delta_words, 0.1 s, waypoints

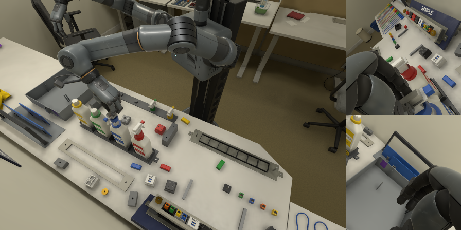R -587 474 944, 1 100 0, -40 1 -92, 37, tips 16 20 124, 26 73 125, 6 74 125, -13 40 67. L -242 521 419, -1 100 1, -87 -1 49, 9, tips 16 -33 123, 24 -58 125, 6 -59 124, -14 -43 57. Base. Camera 794, 0 79 61, 100 0 0

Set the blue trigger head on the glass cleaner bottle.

R right 0 tipaway 0 open 1t500499500i500501500r500500500 L down 11 close 9t502482494i499509497m500507497r500500500 B500500500
